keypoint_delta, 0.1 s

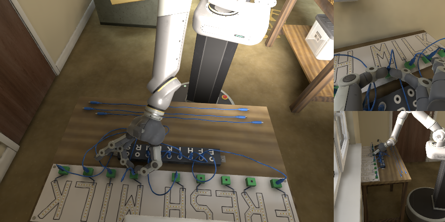R -96 595 195, -34 60 -72, -90 1 43, 3, tips 0 -16 158, 30 110 168, 0 11 160, -30 113 166. Base. Camera 645, 1 82 58, 100 -2 0

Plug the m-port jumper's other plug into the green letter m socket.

R498495497512500495488500506t500495499i500515489m500509499r500512491 B500500500
